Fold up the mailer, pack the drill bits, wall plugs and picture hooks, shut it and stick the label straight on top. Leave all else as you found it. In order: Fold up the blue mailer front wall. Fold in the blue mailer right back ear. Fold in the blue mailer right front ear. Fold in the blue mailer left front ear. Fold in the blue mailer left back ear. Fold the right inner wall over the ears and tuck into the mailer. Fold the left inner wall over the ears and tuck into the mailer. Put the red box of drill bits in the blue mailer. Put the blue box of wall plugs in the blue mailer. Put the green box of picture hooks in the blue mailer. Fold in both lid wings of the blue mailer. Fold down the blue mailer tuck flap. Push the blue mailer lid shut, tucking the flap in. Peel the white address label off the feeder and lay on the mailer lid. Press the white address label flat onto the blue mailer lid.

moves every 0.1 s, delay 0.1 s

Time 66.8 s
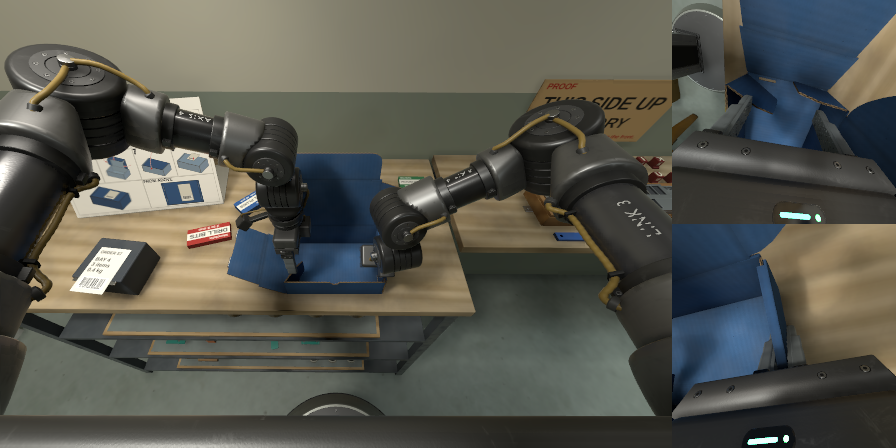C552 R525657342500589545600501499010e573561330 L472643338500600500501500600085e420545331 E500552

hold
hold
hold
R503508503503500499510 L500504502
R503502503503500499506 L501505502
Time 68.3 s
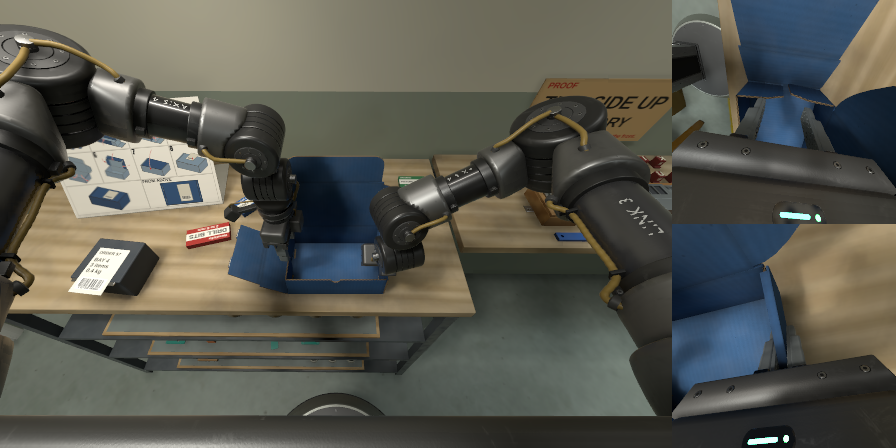C552 R525655342500588547600500499009e572560329 L467635337502600504515496599045e412539328 E500552

L467485487508527496500e450486480
L470488491508526496494
L473493495508526496500
L475497498509526496495
L476501501509526496500
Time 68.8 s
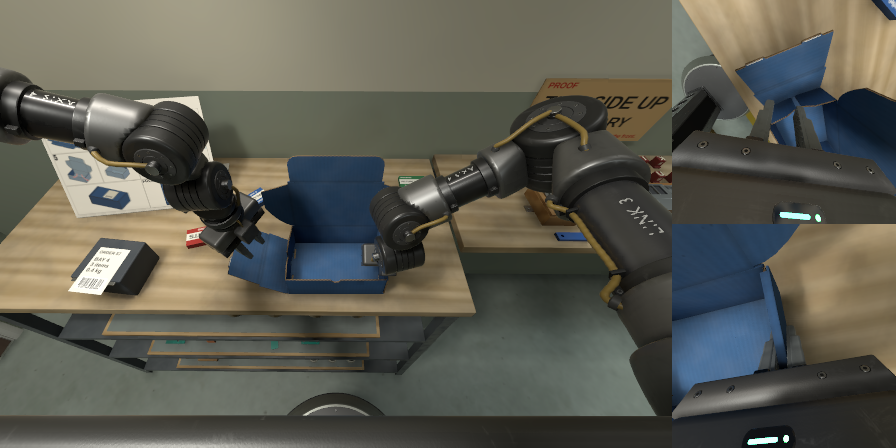C552 R525655342500588547600500499009e572559329 L452628332514598515557480580029e387534318 E500552

L478503504510526496497
L479504506510527496500
L480505506510527496497e463513469
L480505507510527496500e467513469
L480505507510526496496
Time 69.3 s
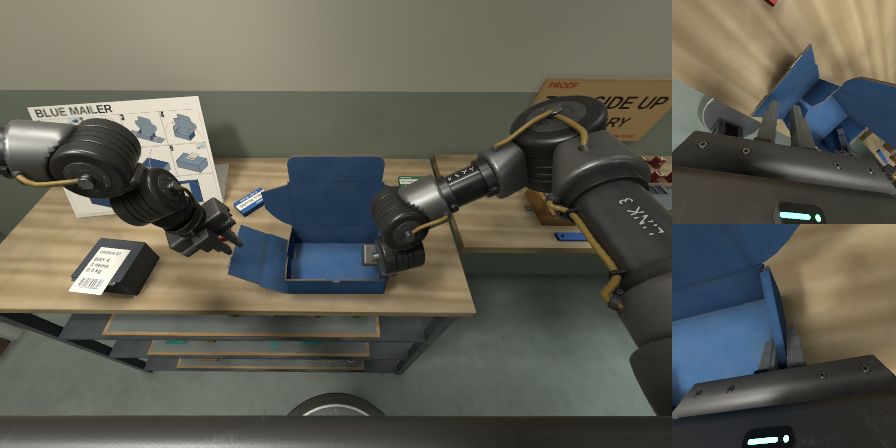C552 R525655342500588547600500499009e573560329 L441630334529593521583464542018e366541303 E500552

L480506506510526496500
L482505505510525496500
L488503504507516498500
L495501502503507499500
hold
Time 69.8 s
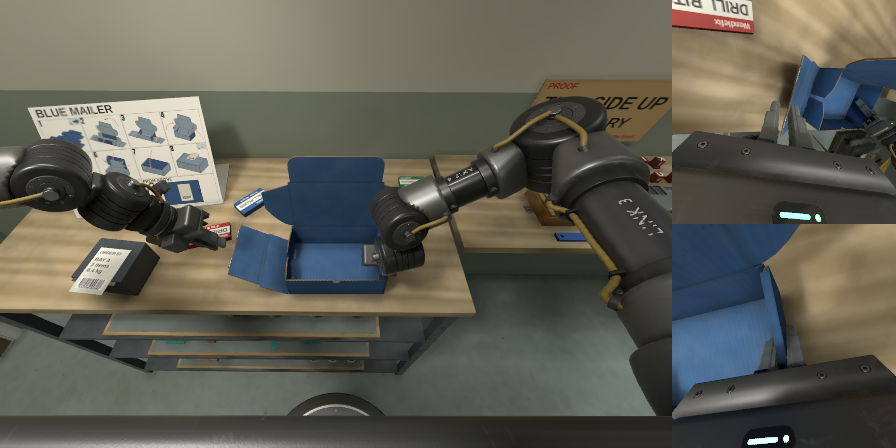C552 R525655342500588547600500499009e573560329 L432632337544588520590455500014e354547291 E500552

hold
hold
hold
hold
R500500499
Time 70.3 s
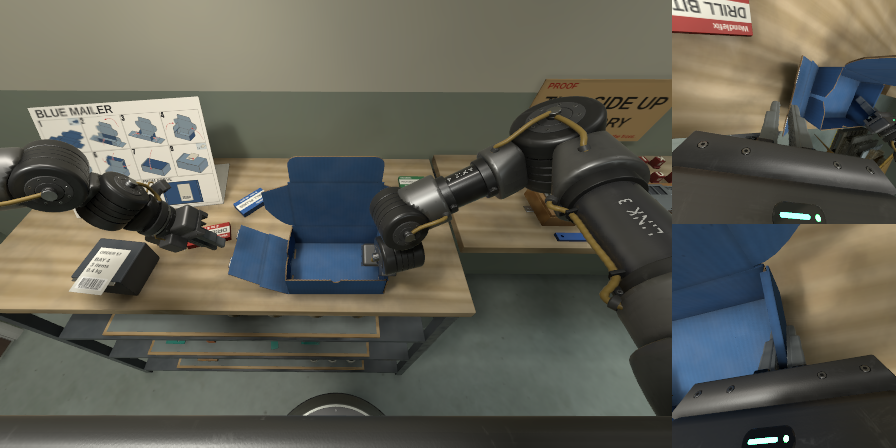C552 R525655342500588547600500499009e573560329 L431632337544587520589455499014e354547290 E500552

hold
hold
hold
L503518500499500501496
L507532500499501502507
L514526500500501500500
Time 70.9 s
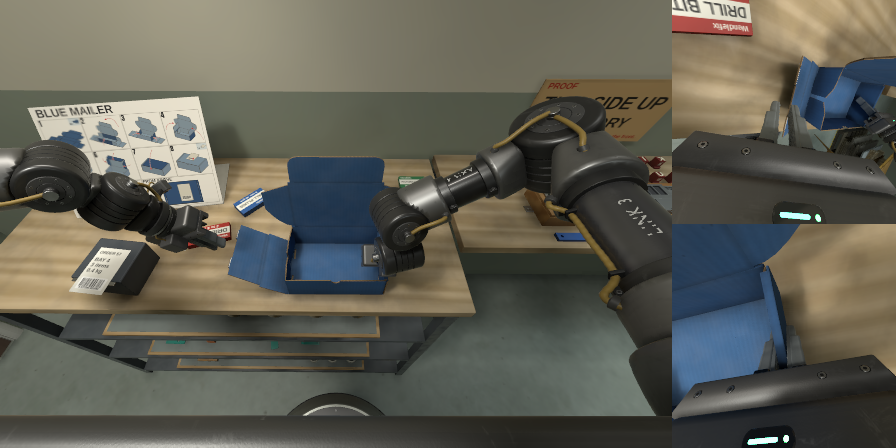C552 R525655342500588547600500499009e572560329 L432634337544588520590455499014e355548291 E500552

R500500501500500500500 L521506501502500497530
L524492501504498493500e503503503
L525488501506496490518
L524494503508495488500
L523502507509494486507
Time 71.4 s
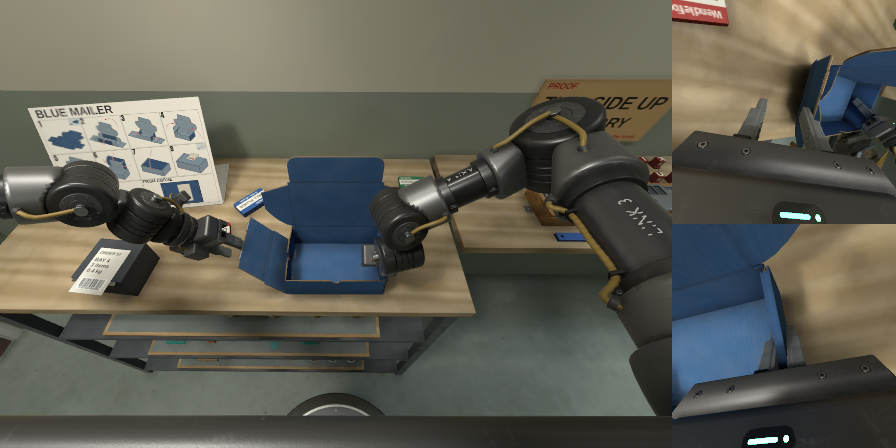C552 R525656342500588547600500499009e572560329 L441638338550584524586449498053e357553295 E500552

L522507509510493485500
L522508510510492485500
L523508510509492485500
L523508509508492486500
L515505505505494491500
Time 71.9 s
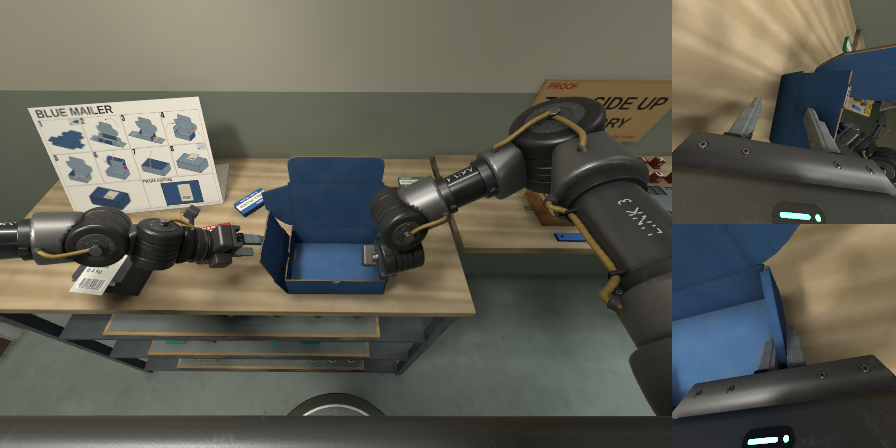C552 R525656342501588547600500499009e573560329 L453641342564564542571430498060e356568291 E500552

L506503502
hold
L501500500
hold
hold
L512501500
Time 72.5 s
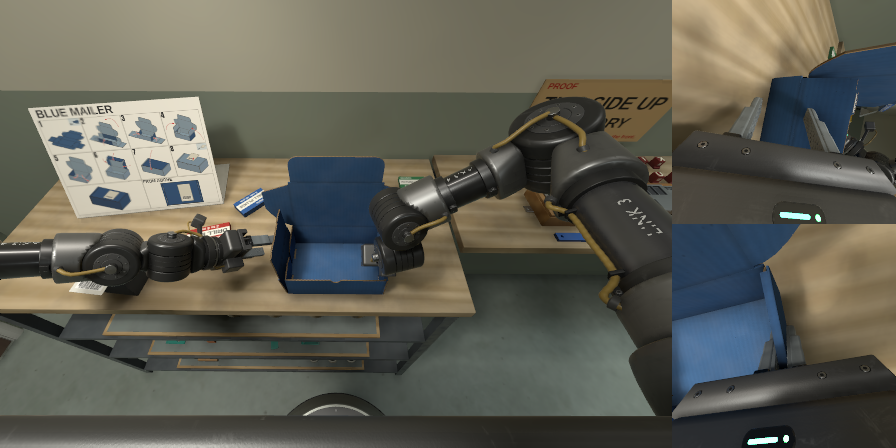C552 R525656342501588547600500499009e572560329 L457642343566557548565424499060e357574291 E500552

L525501500e515507517
L533502500500500499500e520508522
L532502501
L528502500500500505500
L524503499499501511500
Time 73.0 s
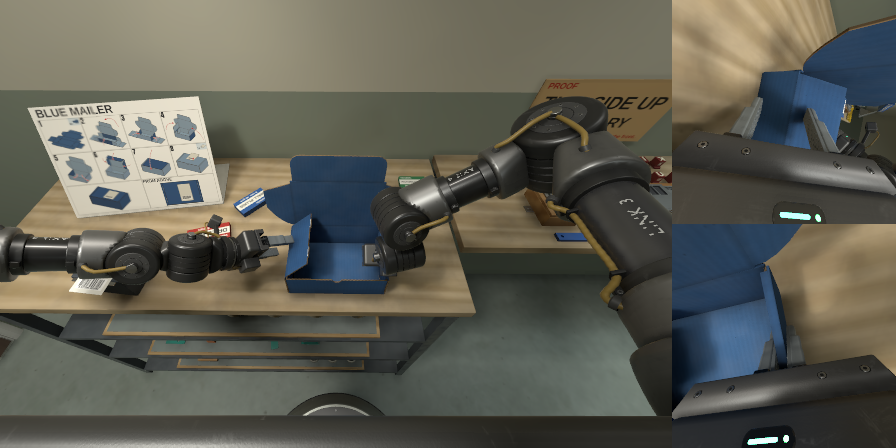C552 R526655342501588547600500499009e573560329 L467643344567556549565424499059e364577297 E500552

L516505499499501518500
L509507499499501522500
L507507498498502525500
L507508498497502525500e561462545
L505509498497502525500e570463541
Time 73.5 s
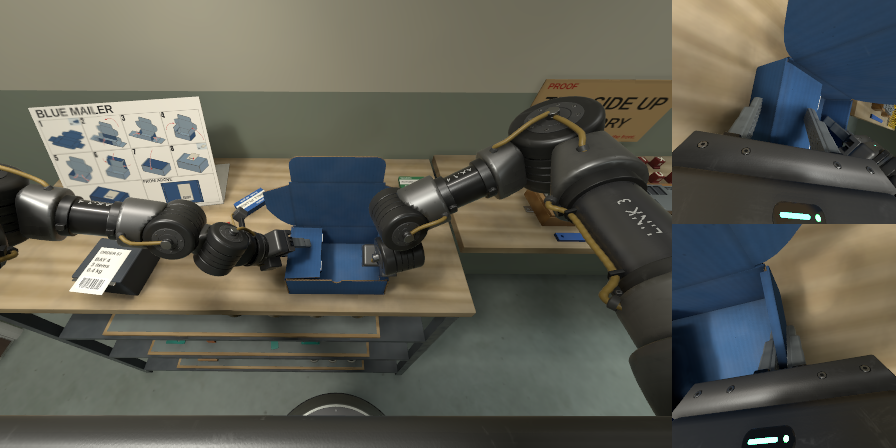C552 R526656342501588547600499499009e572560329 L474645343547575547585447499060e381568314 E500552

L504510498496502524500e574467533
L503511498496501524500
L502512498495501523488
L498518497494501520500
L495522496492500515490
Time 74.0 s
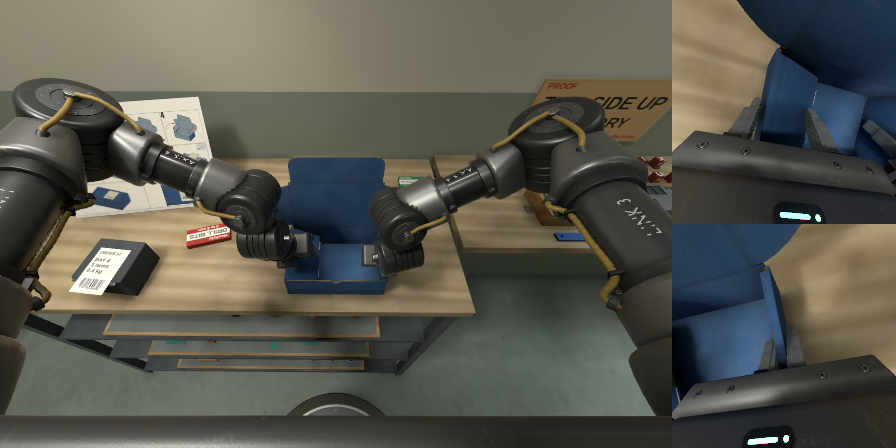C552 R526656342501588547600499499009e572560329 L475649342513590542599486498056e416553330 E500552

L492521496493500507490
L489515498496500502490
L487509499499500500490
L487503500500500500464
L490501500
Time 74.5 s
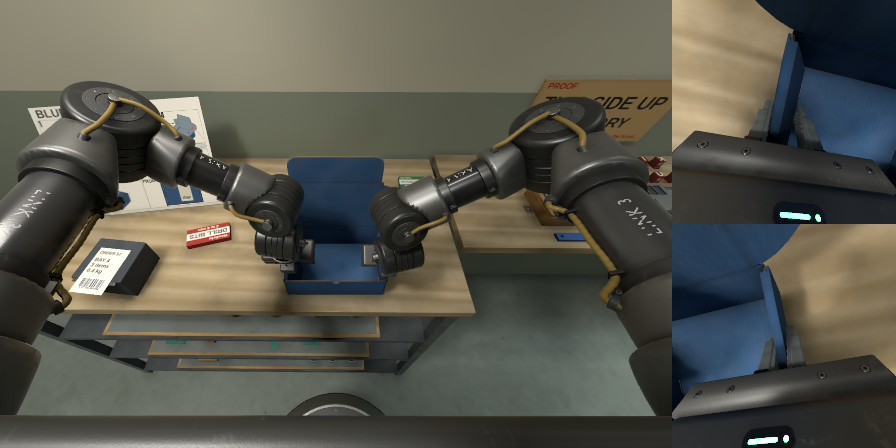C552 R525655342500588547600500499009e572560329 L471656341500594535600500499031e423555330 E500552

hold
hold
hold
hold
L499504502503500500507
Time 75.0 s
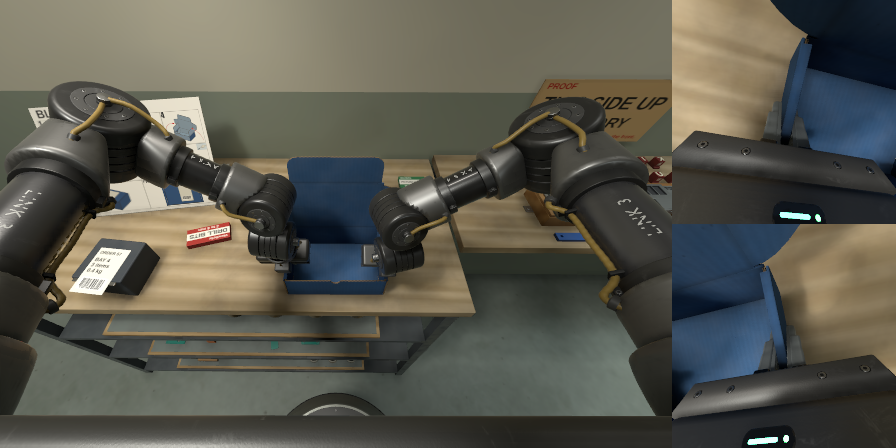C552 R525656342500588547600500499009e572560329 L469656341500594535600500499009e420555330 E500552

L499506504507500500500
L499508506511500500500
L499510506511500500507
L499512504
L499513502
